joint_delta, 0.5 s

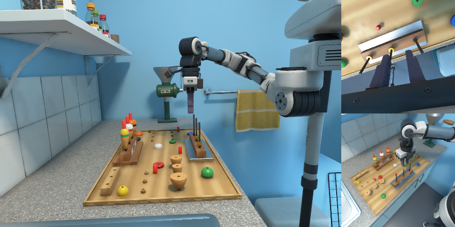R joints 71 109 -67 125 -62 97 -126, 590 -17 162, 1 0 -100, 10 -100 0, 28. Torso joints 625. Base. Camera 494 776 299, 21 -96 -19, -98 -21 -3

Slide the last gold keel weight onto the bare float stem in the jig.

R502493404391437475582503 B500500500
